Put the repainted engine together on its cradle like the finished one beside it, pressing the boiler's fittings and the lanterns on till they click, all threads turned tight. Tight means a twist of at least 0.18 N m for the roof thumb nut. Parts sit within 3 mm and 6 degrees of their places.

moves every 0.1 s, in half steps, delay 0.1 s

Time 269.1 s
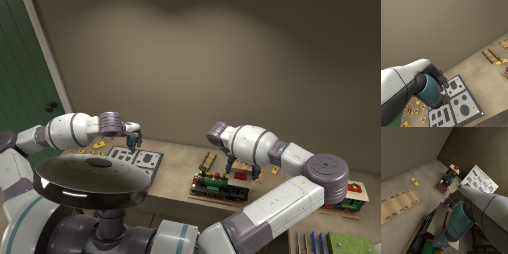C540 R560736450499600492598499480099t523500654i534620655m509619654e602653375 L436714470500600501479501402018t521461653i533423654m509423655e318687437

R500510500t499518501
R500510500
R500508500
hold
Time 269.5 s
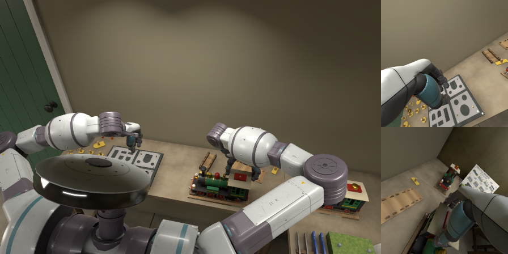C540 R561738450499600492598499480099t522500654i534620655m509619654e602654375 L436714470500600501479501402018t521461653i533423654m509423655e318687437

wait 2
Li500499501m500501500
Lt500508502i500490503m499506496
Lt499525503i497472504m498520478
Lt500539501i492459500m499521457
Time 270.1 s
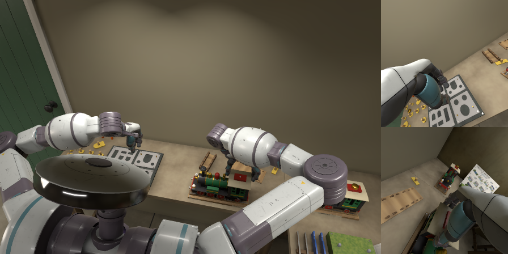C540 R561738450499600492598499480099t522500654i534620655m509619654e602654375 L436714470500600501479501402023t521465654i533416657m508427652e318687437

Lt501542497i493461496m501514451
Lt501530496i493475495m501503464
Li495489496
Lm501500493
